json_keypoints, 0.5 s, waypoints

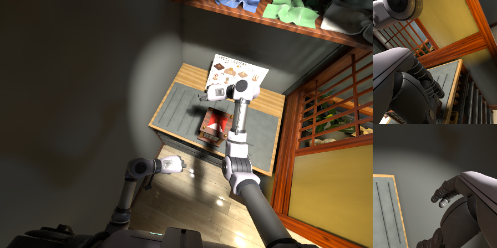R 625 -59 417, 50 28 -82, -32 94 13, 70, tips 15 4 124, 24 89 125, 5 89 125, -11 40 66, -27 38 59. L 235 36 327, 3 -35 -94, -26 90 -34, 0, tips 21 -44 80, 20 -47 125, 5 -44 74, -11 -40 66, -27 -37 60. Base. Camera 215 7 1023, 36 5 -93, 13 -99 0
{"right": {"points": [565.2, -92.4, 515.6, 638.8, -101.0, 411.1, 610.5, -16.8, 422.6], "thumb": [15.2, 4.3, 124.1], "index": [24.3, 88.8, 125.3], "middle": [5.0, 89.0, 125.1], "ring": [-11.3, 40.1, 65.9], "little": [-27.0, 37.6, 59.5]}, "left": {"points": [230.8, 78.0, 439.7, 232.4, 45.4, 323.8, 237.6, 27.3, 330.6], "thumb": [20.9, -44.2, 80.2], "index": [20.4, -47.3, 124.6], "middle": [5.0, -43.6, 74.3], "ring": [-11.3, -40.3, 66.0], "little": [-27.0, -37.2, 59.6]}, "base": [0.0, 0.0, 0.000]}

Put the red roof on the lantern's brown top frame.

{"done": true}
